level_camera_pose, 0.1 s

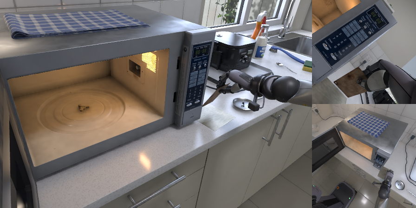R 234 357 691, -39 79 48, -52 -62 59, 0, tips 13 35 103, 17 45 105, 4 46 104, -10 47 101. Camera 472, 3 52 85, 100 -5 0
R558589423461579548448438559000t500500500i500500500m500500500r500500500

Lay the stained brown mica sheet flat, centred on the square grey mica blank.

R555592426462578549450438560000t501502500i500497499m500498499r500501500
